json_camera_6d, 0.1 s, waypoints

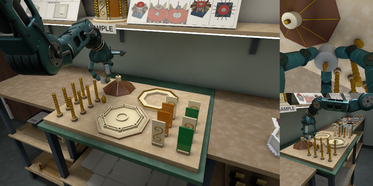R -161 -70 799, 0 79 61, -47 54 -70, 32, tips 0 -24 152, 21 12 152, -21 12 152. Base. Camera 1242, -1 -87 -49
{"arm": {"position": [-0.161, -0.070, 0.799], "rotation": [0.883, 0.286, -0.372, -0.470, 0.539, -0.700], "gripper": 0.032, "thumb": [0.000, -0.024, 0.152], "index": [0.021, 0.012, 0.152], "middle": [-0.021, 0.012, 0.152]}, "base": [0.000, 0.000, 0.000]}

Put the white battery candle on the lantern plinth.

{"arm": {"position": [-0.119, -0.044, 0.740], "rotation": [0.802, 0.346, -0.488, -0.597, 0.495, -0.631], "gripper": 0.018, "thumb": [0.000, -0.015, 0.148], "index": [0.009, 0.006, 0.146], "middle": [-0.009, 0.005, 0.146]}, "base": [0.001, 0.000, 0.000]}
